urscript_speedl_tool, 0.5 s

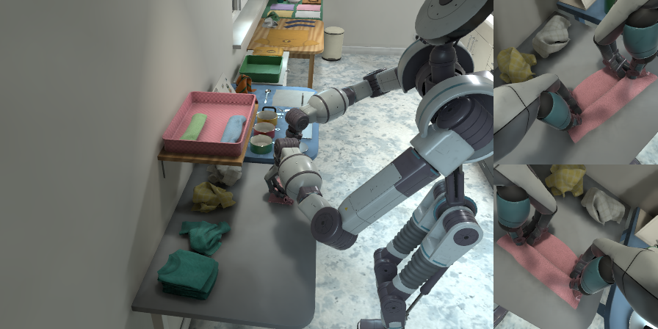R 194 1111 1607, 40 91 -11, -91 41 7, 0, tips 23 49 154, 30 70 155, 6 67 154. L 151 1117 1450, 40 91 -12, 82 -42 -40, 0, tips 21 -48 154, 30 -69 155, 5 -65 155. Base. Camera 1892, -1 56 83, 100 1 0

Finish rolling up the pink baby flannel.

speedl(in_tool([0.000, 0.000, 0.000, 0.00, 0.00, 0.00]), a=5) # right
rq_move(213) # right
set_thumb([-0.002, -0.044, 0.004]) # right
set_index([0.001, 0.029, 0.003]) # right
set_middle([-0.001, 0.024, 0.002]) # right
speedl(in_tool([0.000, 0.000, 0.000, 0.00, 0.00, 0.00]), a=5) # left
rq_move(213) # left
set_thumb([-0.001, 0.045, 0.007]) # left
set_index([0.000, -0.031, 0.005]) # left
set_middle([0.000, -0.033, 0.003]) # left
set_base([0.000, 0.000, 0.000])
